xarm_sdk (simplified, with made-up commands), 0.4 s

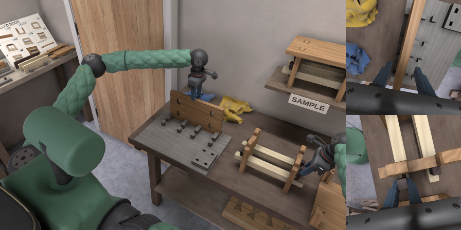R 700 -584 142, 0 37 -93, 100 -1 0, 19. L 827 -9 217, 0 0 -100, -100 -1 0, 50. Base. Camera -152 -512 989, 64 43 -64, 55 -84 0
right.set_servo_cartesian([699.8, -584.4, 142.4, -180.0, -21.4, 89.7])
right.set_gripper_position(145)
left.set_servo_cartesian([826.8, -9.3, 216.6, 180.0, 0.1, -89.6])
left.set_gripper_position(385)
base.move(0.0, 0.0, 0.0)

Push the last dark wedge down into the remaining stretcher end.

right.set_servo_cartesian([700.2, -582.2, 140.9, -180.0, -21.5, 89.7])
right.set_gripper_position(0)
left.set_servo_cartesian([827.3, -8.9, 216.0, 179.9, 0.1, -89.6])
